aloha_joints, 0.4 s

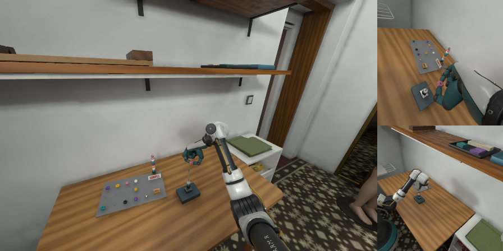R joints 50 31 88 64 -107 -15, 555 -318 190, -15 20 -97, 80 60 0, 5, tips 18 32 106, 18 61 108, 7 44 67, -10 41 59, -21 41 54. Torso joints 313. Base. Camera 106 -48 628, 80 -44 -40, -47 -88 3
[0.865, 0.550, 1.538, 1.114, -1.865, -0.268, 0.06, 0.018, 0.032, 0.106, 0.018, 0.061, 0.108, 0.007, 0.044, 0.067, -0.010, 0.041, 0.059, -0.021, 0.041, 0.054, 0.313, 0.000, 0.000, 0.000]

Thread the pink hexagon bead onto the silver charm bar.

[0.854, 0.543, 1.558, 1.114, -1.865, -0.250, 0.04, 0.017, 0.032, 0.106, 0.018, 0.058, 0.106, 0.007, 0.044, 0.068, -0.010, 0.042, 0.060, -0.021, 0.040, 0.054, 0.313, 0.000, 0.000, 0.000]
